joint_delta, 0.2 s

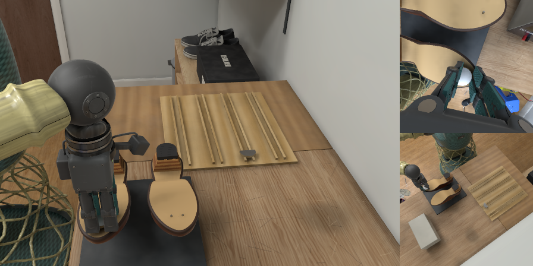R joints 155 78 40 124 -73 -96 32, 534 -439 163, 0 0 -100, 16 -99 0, 24. Torso joints 443. Base. Camera 694 -889 655, -1 82 -58, 100 3 3

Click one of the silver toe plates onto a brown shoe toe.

R496502496502494506501490 B500500500
